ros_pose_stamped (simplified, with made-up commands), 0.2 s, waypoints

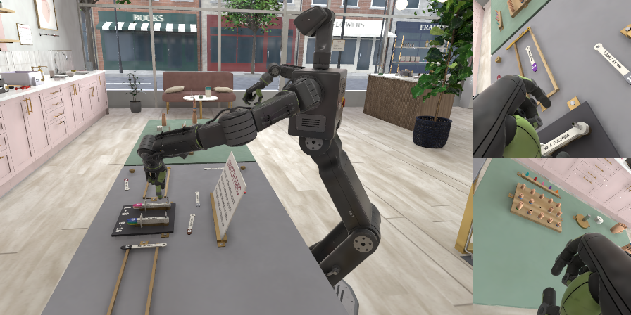R 431 -368 268, 1 0 -100, 98 20 1, 8, tips 18 30 107, 18 63 108, 6 43 74, -10 41 66, -21 39 60. L 464 439 75, 0 0 -100, -51 86 0, 43, tips 13 -7 119, 15 -87 120, 6 -43 74, -10 -40 66, -21 -39 59. Base. Camera -183 1295 561, 37 -87 -32, -92 -39 2
right_pose: {position: {x: 0.4306, y: -0.3677, z: 0.2677}, orientation: {x: 0.632, y: 0.775, z: 0.003, w: 0.003}}
right_gripper: {position: 0.0083}
right_thumb: {thumb_x: 0.0176, thumb_y: 0.0301, thumb_z: 0.1069}
right_index: {index_x: 0.0180, index_y: 0.0634, index_z: 0.1080}
right_middle: {middle_x: 0.0060, middle_y: 0.0433, middle_z: 0.0741}
right_ring: {ring_x: -0.0096, ring_y: 0.0406, ring_z: 0.0657}
right_little: {little_x: -0.0211, little_y: 0.0387, little_z: 0.0598}
left_pose: {position: {x: 0.4644, y: 0.4387, z: 0.0751}, orientation: {x: 0.267, y: -0.964, z: -0.002, w: 0.000}}
left_gripper: {position: 0.0427}
left_thumb: {thumb_x: 0.0130, thumb_y: -0.0073, thumb_z: 0.1188}
left_index: {index_x: 0.0152, index_y: -0.0867, index_z: 0.1198}
left_middle: {middle_x: 0.0065, middle_y: -0.0432, middle_z: 0.0741}
left_ring: {ring_x: -0.0101, ring_y: -0.0402, ring_z: 0.0660}
left_little: {little_x: -0.0215, little_y: -0.0389, little_z: 0.0594}
base: {forward: 0.0000, left: 0.0000, turn_left: 0.000}

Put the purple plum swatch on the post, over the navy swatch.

right_pose: {position: {x: 0.4309, y: -0.3676, z: 0.2676}, orientation: {x: 0.632, y: 0.775, z: 0.003, w: 0.003}}
right_gripper: {position: 0.0080}
right_thumb: {thumb_x: 0.0177, thumb_y: 0.0292, thumb_z: 0.1068}
right_index: {index_x: 0.0180, index_y: 0.0632, index_z: 0.1079}
right_middle: {middle_x: 0.0057, middle_y: 0.0435, middle_z: 0.0738}
right_ring: {ring_x: -0.0097, ring_y: 0.0406, ring_z: 0.0654}
right_little: {little_x: -0.0205, little_y: 0.0388, little_z: 0.0591}
left_pose: {position: {x: 0.4649, y: 0.4398, z: 0.0828}, orientation: {x: 0.267, y: -0.964, z: -0.002, w: 0.001}}
left_gripper: {position: 0.0424}
left_thumb: {thumb_x: 0.0153, thumb_y: -0.0074, thumb_z: 0.1190}
left_index: {index_x: 0.0155, index_y: -0.0860, index_z: 0.1198}
left_middle: {middle_x: 0.0064, middle_y: -0.0433, middle_z: 0.0739}
left_ring: {ring_x: -0.0101, ring_y: -0.0402, ring_z: 0.0659}
left_little: {little_x: -0.0212, little_y: -0.0389, little_z: 0.0594}
base: {forward: 0.0000, left: 0.0000, turn_left: 0.001}
